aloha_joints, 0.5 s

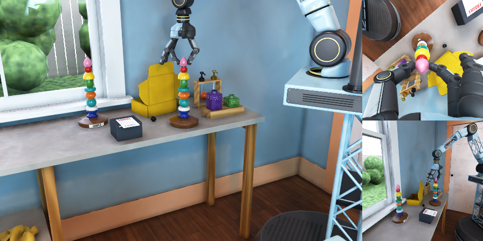R joints 4 26 6 103 -3 51 -13, 703 0 321, 0 0 -100, 96 28 0, 29, tips 0 -29 175, 30 97 176, 0 24 177, -30 95 176. Torso joints 566. Camera -100 1554 666, 44 -83 -35, -89 -46 -1
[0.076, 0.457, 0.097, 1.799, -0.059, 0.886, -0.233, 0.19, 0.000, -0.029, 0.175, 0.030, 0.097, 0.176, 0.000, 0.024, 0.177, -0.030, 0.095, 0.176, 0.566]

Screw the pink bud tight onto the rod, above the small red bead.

[-0.089, 0.459, -0.120, 1.797, 0.062, 0.888, 0.614, 0.09, 0.000, -0.017, 0.172, 0.030, 0.097, 0.176, 0.000, 0.006, 0.171, -0.030, 0.094, 0.176, 0.566]
